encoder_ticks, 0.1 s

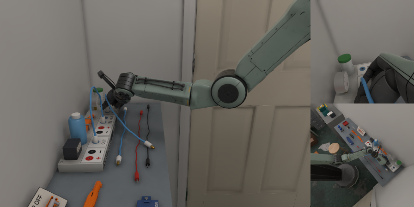R joints -13 30 62 -45 -58 118, 838 48 53, 68 15 -72, 22 -98 0, 0, tips 24 44 127, 26 62 129, 8 53 78, -14 50 70. Torso joints 695. Base. Camera 105 768 467, 51 -77 -37, -84 -55 0
1900,2394,2749,1532,1385,3395,0,24,44,127,26,62,129,8,53,78,-14,50,70,695,0,0,2048

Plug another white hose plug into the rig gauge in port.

1899,2395,2739,1532,1385,3398,0,25,62,119,30,45,120,8,53,79,-14,51,70,694,0,0,2048
